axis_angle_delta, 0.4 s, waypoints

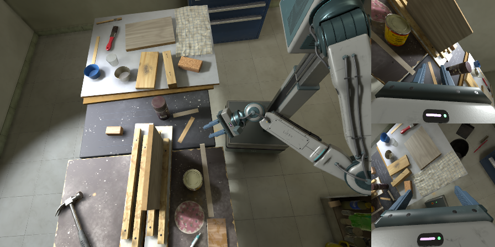R 437 -381 430, 42 9 -90, -28 -93 -22, 110. L 435 421 183, 81 19 -56, 53 -64 55, 36. Camera 452 714 959, 10 -39 -92, -99 -7 -8

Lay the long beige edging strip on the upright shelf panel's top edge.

right position: 0.1 -0.1 -0.1; rotation: 0.27 -0.96 -0.06 0.1
left position: 0.8 2.9 -8.1; rotation: 0.07 0.45 0.89 30.9
